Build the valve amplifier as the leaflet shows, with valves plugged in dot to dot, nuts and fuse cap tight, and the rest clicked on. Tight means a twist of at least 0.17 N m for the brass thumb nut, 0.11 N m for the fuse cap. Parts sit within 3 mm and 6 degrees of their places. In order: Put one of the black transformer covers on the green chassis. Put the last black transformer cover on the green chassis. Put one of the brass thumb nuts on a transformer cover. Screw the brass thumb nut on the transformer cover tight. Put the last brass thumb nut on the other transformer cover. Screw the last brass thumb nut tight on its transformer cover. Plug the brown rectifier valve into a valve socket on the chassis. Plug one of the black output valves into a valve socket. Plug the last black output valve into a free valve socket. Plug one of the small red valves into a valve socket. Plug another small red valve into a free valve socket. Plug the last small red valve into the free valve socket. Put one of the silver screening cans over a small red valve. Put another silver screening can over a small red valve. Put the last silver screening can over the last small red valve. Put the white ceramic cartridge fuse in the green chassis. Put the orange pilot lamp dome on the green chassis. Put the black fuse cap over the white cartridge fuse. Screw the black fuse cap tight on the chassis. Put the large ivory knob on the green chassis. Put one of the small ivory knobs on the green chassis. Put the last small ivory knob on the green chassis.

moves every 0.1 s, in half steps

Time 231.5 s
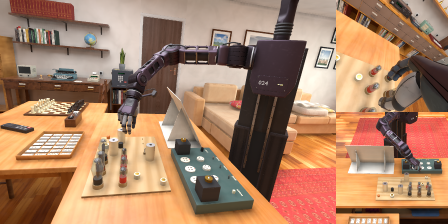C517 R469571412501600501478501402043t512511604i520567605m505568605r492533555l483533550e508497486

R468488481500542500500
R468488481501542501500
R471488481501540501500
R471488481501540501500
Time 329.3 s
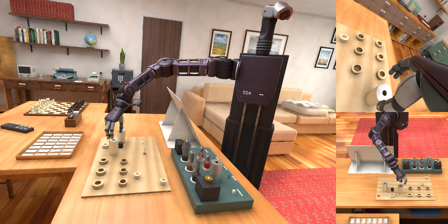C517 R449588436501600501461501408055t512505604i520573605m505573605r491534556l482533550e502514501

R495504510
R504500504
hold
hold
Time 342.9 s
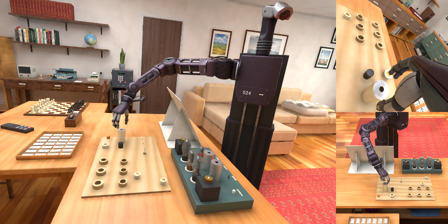C517 R447590469500600500453500412056t512505605i520573605m505574606r492534555l482533550e508513523

R510510499500492500500
R510524499500484500500
R510532499
R508536500t500504500i500495500m501495500
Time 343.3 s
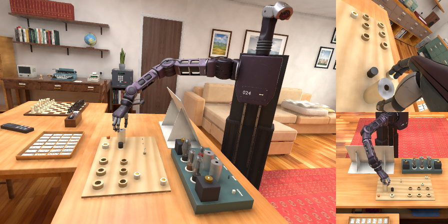C517 R447594469500600499459499409056t512505605i520573605m505574606r492534555l482533550e506514520

R508528500
R508516500501500501500t500504500i500495500m500495500
R508504500t500504500i500495500m500494500
Rt500504500i500495500m500494500
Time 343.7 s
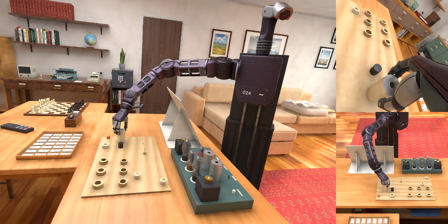C517 R447599469500600500459499409045t513510605i520566606m505567606r492534555l482533550e506516517

R510496502t500504500i500495500m500494500
Rt500504500i500494500m500494500
Rt500504500i500494500m500494500
Rt500499500i500499500m500494500
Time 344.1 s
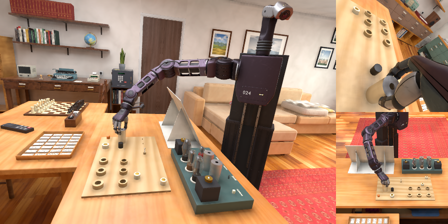C517 R447599469500600500459499409035t512512605i521560606m505560606r492534555l482533550e506516517

Rt501507499i499497499m500497498
Rt501515497i499494498m500495497r500500498l500500498
Rt501521496i499491498m500493497l501500498
Rr500500498l501500498
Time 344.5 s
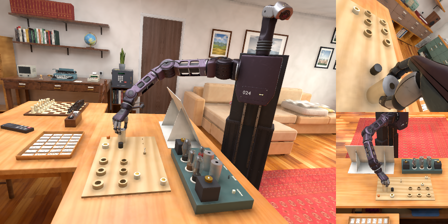C517 R447599469500600500459499409033t513514604i520560605m506559605r492534554l482533548e506516517

Rt501519496i499490498m499490497r500500498l501500498
Rr500500498
Rr500500498l500500498
R508494500
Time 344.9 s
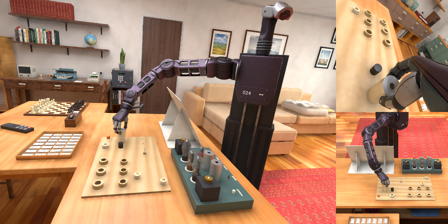C517 R447599469500600500459499409033t512514604i520560605m505559605r492534551l483533546e506516517

R508492500r500500498l500500498
hold
Rm500491497r500500498l500501498
hold
Rr500501498
R508494500
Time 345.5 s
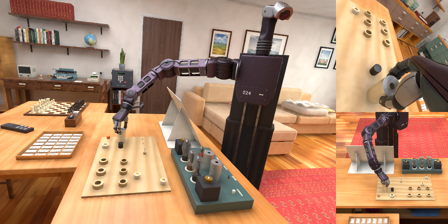C517 R447599469500600500459499409033t512514604i520560605m505559605r492534548l482534544e506516517

R508488500
R516474499501498499500
R531458495501496499500t502519496r499501499l500501499
R553448492500486500500
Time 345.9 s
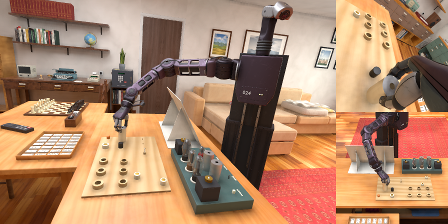C517 R449595468500600500461500408033t512514604i520560605m505559605r492535548l482534543e507514520

R571448488500474500500
R584454484500462500500
R590462481501458499500
R593468479501458499500
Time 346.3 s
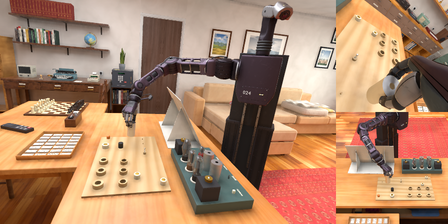C517 R462586465499600500482499402033t513514604i520560605m505559605r491536547l482535543e511511530

R591472477501458499500e500490503
R591474474500458500500e496492496
R591474474499458499500e493496493
R590474473500458497500
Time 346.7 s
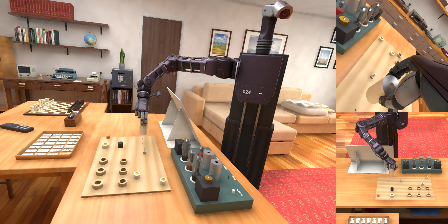C517 R479581460499600500510500401033t513514604i520560605m505559605r491536547l482535543e513509533

R590472470500458497500
R590472467500458500500
R587472467500458500500
R586472466501458499500
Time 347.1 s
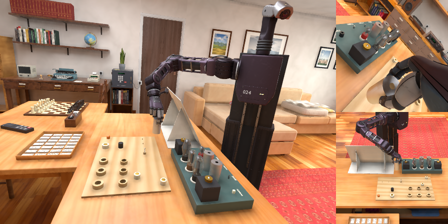C517 R496575454499600500538500408033t513514604i520560605m505559605r491536547l482535543e513508533

R584472464500458497500
R585474461499458499500
R583474460499458499500
R583474460500460500500
